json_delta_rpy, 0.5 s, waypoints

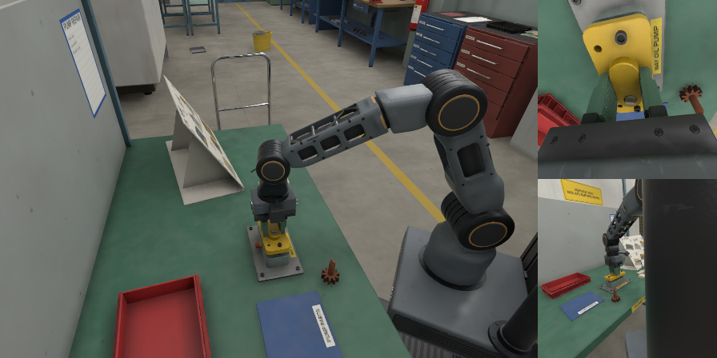R 482 192 84, 1 0 -100, -78 -62 -1, 30. Base. Camera 241 696 633, 36 -72 -59, -90 -44 -1

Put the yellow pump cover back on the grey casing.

{"arm": {"position": {"x": -0.1, "y": -0.4, "z": -12.5}, "rotation": {"roll": 0.1, "pitch": -0.1, "yaw": 0.0}, "grip": 0.00}}
